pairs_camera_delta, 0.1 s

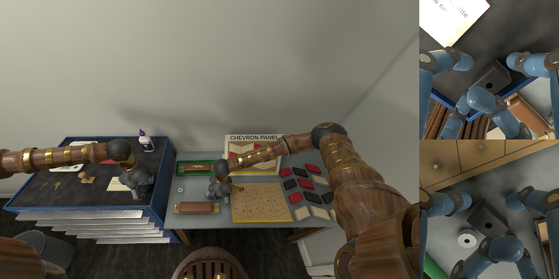R 58 321 874, 0 68 73, -91 31 -28, 70, tips 0 -45 179, 43 0 178, 0 45 179, 25 0 114. L -321 231 737, 0 68 73, -6 -73 68, 70, tips 0 45 179, 43 0 179, 0 -45 179, 17 0 134. Base. Camera 885, 0 -68 -73

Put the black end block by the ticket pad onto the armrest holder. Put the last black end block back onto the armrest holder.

R: position x=+0 y=+2 z=+2 rotation rx=+0.2 ry=+0.0 rz=+0.1 grip=+1 index index_x=+0 index_y=+0 index_z=+0 middle middle_x=+0 middle_y=+0 middle_z=+0 ring ring_x=+0 ring_y=+0 ring_z=+0 | L: position x=+1 y=+3 z=+2 rotation rx=+0.1 ry=+0.0 rz=+0.1 grip=-1 thumb thumb_x=+0 thumb_y=+1 thumb_z=+0 index index_x=+0 index_y=+0 index_z=+0 middle middle_x=+0 middle_y=-1 middle_z=-1 ring ring_x=+2 ring_y=+0 ring_z=-4 | base forward=+0 left=+0 turn_left=+0.0
